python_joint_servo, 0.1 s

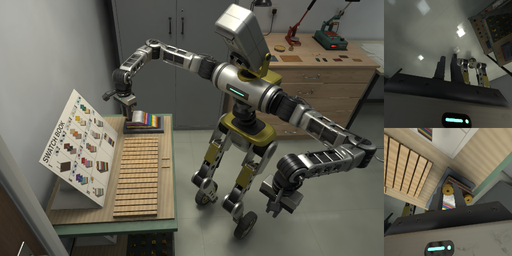R joints 110 69 -110 97 -83 88 -157, 435 -380 120, 0 0 -100, 7 -100 0, 24. L joints 113 72 -102 97 98 -99 25, 419 400 178, 0 0 -100, 1 -100 0, 14. Torso joints 397. Base. Camera 958 520 915, -56 -51 -65, -70 71 5
right.servo_j([1.921, 1.202, -1.920, 1.695, -1.447, 1.535, -2.739])
right.gripper.move(0.024)
left.servo_j([1.970, 1.261, -1.779, 1.689, 1.712, -1.729, 0.432])
left.gripper.move(0.014)
torso.move(0.397)
base.move(0.000, 0.000, 0.000)

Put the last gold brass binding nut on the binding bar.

right.servo_j([1.922, 1.214, -1.916, 1.677, -1.453, 1.550, -2.782])
right.gripper.move(0.015)
